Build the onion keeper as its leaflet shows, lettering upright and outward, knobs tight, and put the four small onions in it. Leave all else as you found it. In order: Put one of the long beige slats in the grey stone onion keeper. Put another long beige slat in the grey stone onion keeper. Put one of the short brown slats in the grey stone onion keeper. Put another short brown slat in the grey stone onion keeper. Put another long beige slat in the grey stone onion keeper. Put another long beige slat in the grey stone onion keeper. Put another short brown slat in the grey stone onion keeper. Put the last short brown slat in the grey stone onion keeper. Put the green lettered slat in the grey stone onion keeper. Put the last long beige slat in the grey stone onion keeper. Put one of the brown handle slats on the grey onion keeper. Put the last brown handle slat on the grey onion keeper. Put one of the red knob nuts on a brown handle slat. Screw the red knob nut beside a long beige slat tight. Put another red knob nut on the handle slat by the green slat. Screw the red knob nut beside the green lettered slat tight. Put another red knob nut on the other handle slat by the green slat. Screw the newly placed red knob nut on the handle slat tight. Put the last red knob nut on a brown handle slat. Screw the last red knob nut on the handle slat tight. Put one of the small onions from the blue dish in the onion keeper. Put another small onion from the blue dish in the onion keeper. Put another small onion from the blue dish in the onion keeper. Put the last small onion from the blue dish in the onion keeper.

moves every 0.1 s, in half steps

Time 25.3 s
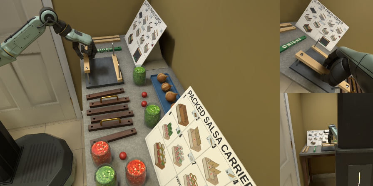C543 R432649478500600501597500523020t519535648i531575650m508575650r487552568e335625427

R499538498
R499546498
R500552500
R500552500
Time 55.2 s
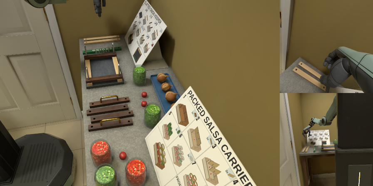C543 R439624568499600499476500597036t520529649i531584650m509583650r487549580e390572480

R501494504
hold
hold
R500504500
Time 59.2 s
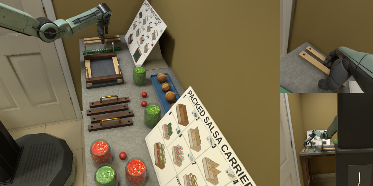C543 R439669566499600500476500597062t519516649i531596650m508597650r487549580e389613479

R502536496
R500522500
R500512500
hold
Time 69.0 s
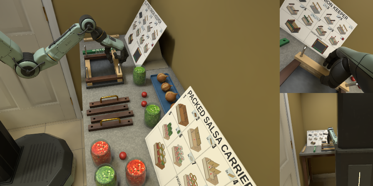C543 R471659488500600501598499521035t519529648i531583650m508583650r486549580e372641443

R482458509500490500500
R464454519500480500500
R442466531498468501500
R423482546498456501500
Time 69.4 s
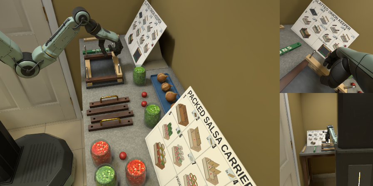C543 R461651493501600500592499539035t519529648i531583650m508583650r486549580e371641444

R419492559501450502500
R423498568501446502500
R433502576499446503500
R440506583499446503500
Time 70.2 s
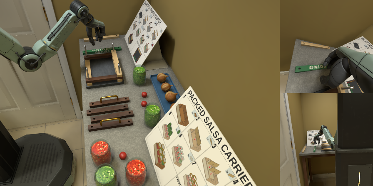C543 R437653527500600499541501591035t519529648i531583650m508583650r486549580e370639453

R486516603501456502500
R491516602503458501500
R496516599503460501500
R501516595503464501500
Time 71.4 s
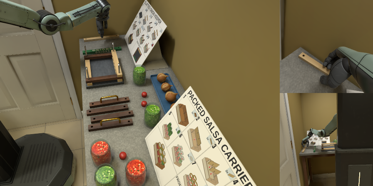C543 R437665576500600500477500597035t519529648i531583650m508583650r486549580e390607485

R500514500
R500504500
hold
hold
R511506505
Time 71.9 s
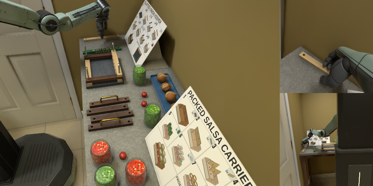C543 R437666576500600500477500597035t519529648i531583650m508583650r486549580e390607485

R517510511
R514518507
R507524503
R503518501
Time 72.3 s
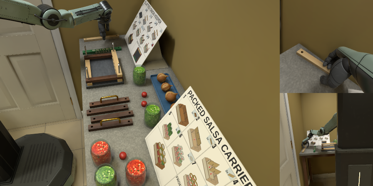C543 R440670577500600500477500597035t519529648i531583650m508583650r486549580e393601488

R501510497
R503506486
R507506474
R508506466
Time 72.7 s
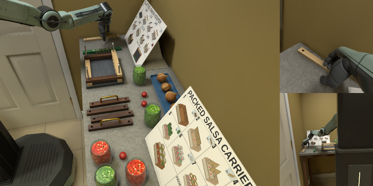C543 R440671576500600501477499597036t519529648i531584650m508583650r486549580e393603486

R508506466
R505500475i499499500
R501492487
R501478497
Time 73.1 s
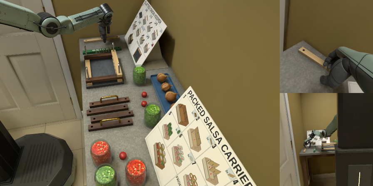C543 R442670570500600501477499597035t519529648i530583650m508583650r486549580e392608482

R500470500
R499480498
hold
R500500500
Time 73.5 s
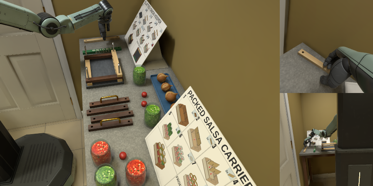C543 R442666569500600500477500597035t519529648i530583650m508583650r486549580e392608482

hold
R499498503500498500500
R492494510
R486486519500496500500
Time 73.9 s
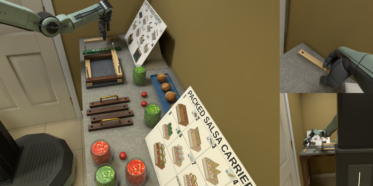C543 R441666570500600500476500597035t519529648i530583650m508583650r486549580e392608482

R482484527500494500500
R479484530500494500500
R484494523
R493502512
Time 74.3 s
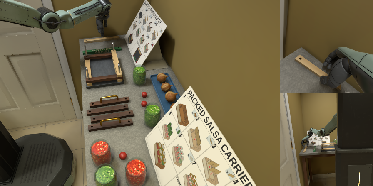C543 R437663576500600500472500596035t519529648i530583650m508583650r486549580e391604486

hold
R500502500
hold
hold
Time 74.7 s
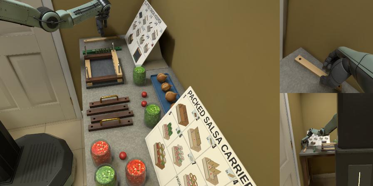C543 R437664577500600500472500596035t519529648i530583650m508583650r486549580e391604487

R499514498
R499530498500498500500
R500542500
R500544500
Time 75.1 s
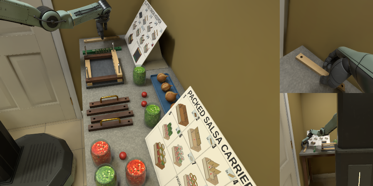C543 R437669577500600500471500596035t519529648i530583650m508583650r486549580e392602487

R499534498
R500520500
hold
hold
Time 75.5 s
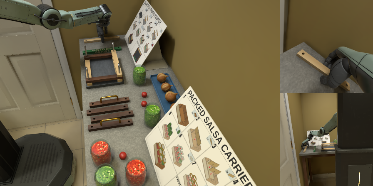C543 R437675577500600500472500596035t519529648i530583650m508583650r486549580e392601488

Ri501499500m500499500
Rt500504500i501496500m500496500
Rt500508500i500496500m500496500
Rt500504500i500495500m500495500
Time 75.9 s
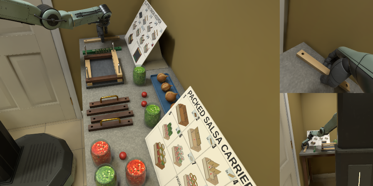C543 R437675577500600500472500596031t519531648i531581650m508581650r486549580e392601488

Rt500503500i500495500m500495500
Rt500503500i500495500m500495500
Rt501506499i499498499m500498499
Rt502521494i498492497m500492496r500500497
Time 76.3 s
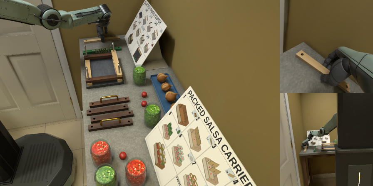C543 R437675577500600500472500596023t519534649i531576650m508576650r486549580e392601488

R500502500t504534486i498485494m499486493r500500496
Rt504536485i498482494m499483493
Rt504536485i498481494m499482492r500500497
Rr500500497
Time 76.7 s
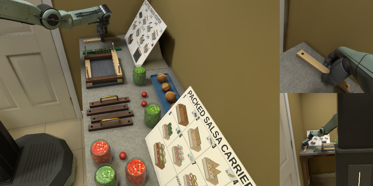C543 R437675577500600500472500596020t520538648i531576650m509576649r486549575e392601488

Rt504535485r500500497
Rt503532487i497483494m498483493r500501497
Rt503530489i497484495m498485494r500501497
R499498498t503527490i498485495m499486494r500501497
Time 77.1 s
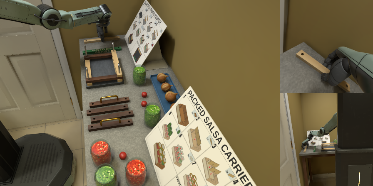C543 R437675577500600500472500596020t519537648i531576650m508576649r486550571e392601488

R501482497t503526491i498486496r500501497
R499466496500502500500t503525492m500487495
R498462487500506500500t503524492i498487496r500501498
R495468474500510500500t503524492m499488495r500501499
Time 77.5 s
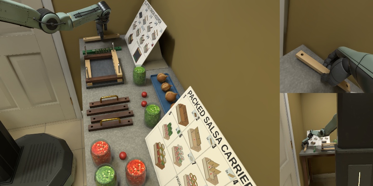C543 R437669575500600500474500596020t519537648i531576650m509576650r486551568e390607485

R493468471500512500500t503523492i498489496m499489495
R492470469498512501500
R493472464498514501500
R491472453498516501500t503526491i499486496m499487495
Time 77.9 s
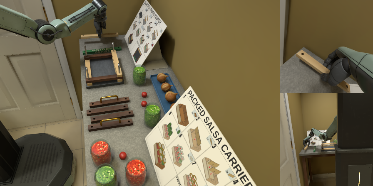C543 R435662568500600500483500599020t520537648i530576650m508576649r486551567e385617478

R489470447498520501500t503529489i499485495m499486494
R487468444500522500500t503530489
R489466436500526500500t503529489
R489466428499528503500
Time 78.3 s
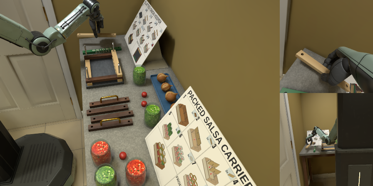C543 R433656557501600501498499600020t520537648i531576650m508576649r486551567e378628469

R487464422498532501500t503528490
R489460414498536501500
R489458407498540501500t503527491i498486496m499487495
R490460401497544502500
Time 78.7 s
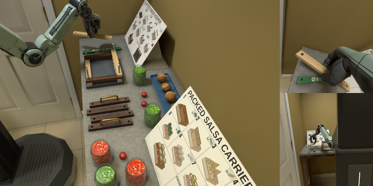C543 R430646536501600501528499596020t519537648i531576650m508576649r486551567e371637458

R495462398497546502500t503526491i498487496
R496466397498548501500t503525491
R500470395498552501500t503524492i498488496m499488495
R504474394497554502500t502523492
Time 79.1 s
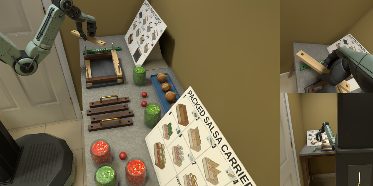C543 R428639513500600502562498579020t520537648i531576650m508576650r486551567e364642449

R511478394497556502500m499489495
R516486394496558501500
R519496399496558501500
R522504406497556502500t503524491m500488495
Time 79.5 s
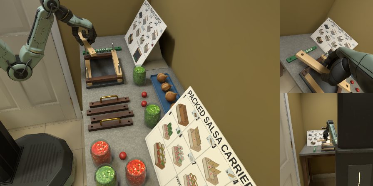C543 R431635490500600501589499545020t519537648i531576650m508576649r486551567e360645442

R519510427498546501500
R512514461497526499500t503526491i498487496
R506514484497510499500t503528490i498486495m499487494
R504508495497504499500t503529489m499486494
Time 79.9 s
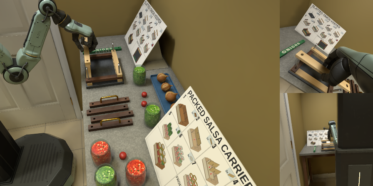C543 R434638479500600501597500524020t519537648i531576650m508576649r486551567e357646439

hold
R501498502497500499500
hold
hold
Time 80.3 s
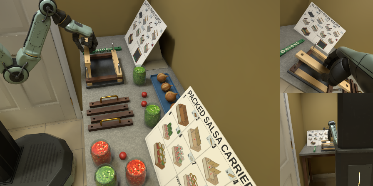C543 R434638479500600500597500523020t519537648i531576650m508576649r486551567e358646440

R492508498
R483516497
R486516497502500499500t504528490
R494514499
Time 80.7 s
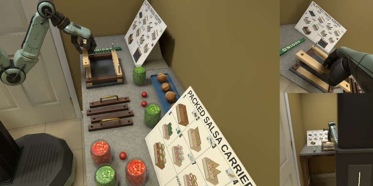C543 R432641478500600500597500523020t519537648i531576650m508576649r486551567e354647438

R498512501
R500512500
R500512500t503527491i498487496m499487495
R500510500
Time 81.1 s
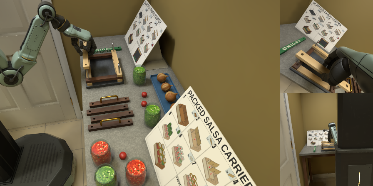C543 R432644479500600500597500523020t520537648i531576650m508576649r486551567e352648436

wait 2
Rt503525491i498487496m499488495
hold
R500500500t503524492i498488496
R500506500500494500500
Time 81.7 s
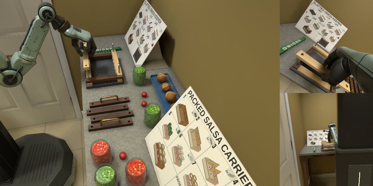C543 R432644479500600500597500523020t519537648i531576650m508576650r486551567e351648436

R499512498500492500500
R499510498501504502500
R500506500500514500500i498487496
R500506500500506500500
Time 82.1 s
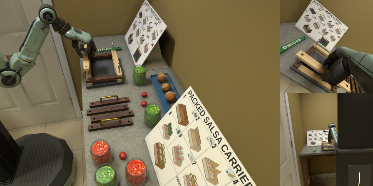C543 R431646478500600500598500521020t519537648i531576650m508576650r486551567e350649435

R500506500500496500500
R500504500
R500502500500498500500
hold
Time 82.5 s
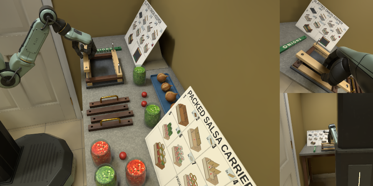C543 R431648478500600500597500523020t519537648i530576650m508576650r486551567e349649435

R500498500
R500500500
R500508500
R500520500
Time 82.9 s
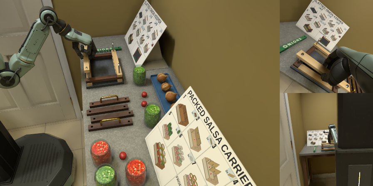C543 R432649479500600500597500523020t519537648i530576650m508576650r486551567e349649435

R500532500
R499542498
R499544498
R500542500
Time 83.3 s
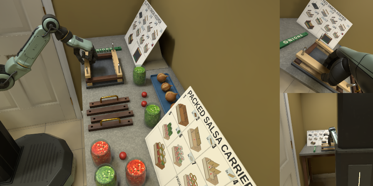C543 R431658478500600500597500523020t519537648i530576650m508576650r486551567e343650431

R500530500
R500518500t502519494i499490497m499491496
R500508500t501507498i500497499m500497499
Rt500499500i500501500m501500500
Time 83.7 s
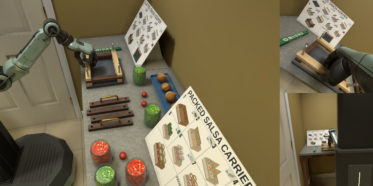C543 R432662478500600500597500523022t519536648i531577650m508577650r486551567e341650430

Rm500501500
Ri500501500
Rt500500499m500501500
Rt500498500i500503500m500503500
Rt500494500i500505500m500506500r500499503
Rm500505500r500497507
